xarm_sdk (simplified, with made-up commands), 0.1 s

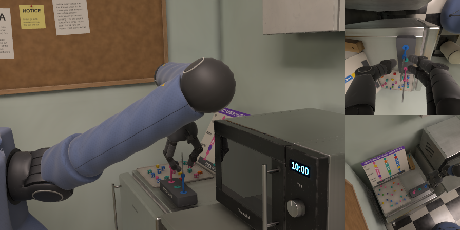R 380 -622 158, 31 -1 -95, -28 96 -10, 28, tips 0 -26 177, 15 24 178, -15 24 178. Base. Camera -1040 -617 597, 98 2 -18, 1 -100 -5
arm.set_servo_cartesian([379.8, -621.7, 157.7, -174.3, 16.9, -162.2])
arm.set_gripper_position(154)
arm.move_thumb(0.0, -25.8, 176.7)
arm.move_index(15.2, 24.1, 178.1)
arm.move_middle(-15.2, 24.3, 178.3)
base.move(0.0, 0.0, 0.0)

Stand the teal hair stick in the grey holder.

arm.set_servo_cartesian([382.1, -626.2, 210.6, -174.3, 16.9, -162.8])
arm.move_thumb(0.0, -25.9, 176.7)
arm.move_index(15.2, 23.8, 178.2)
arm.move_middle(-15.2, 25.0, 178.8)
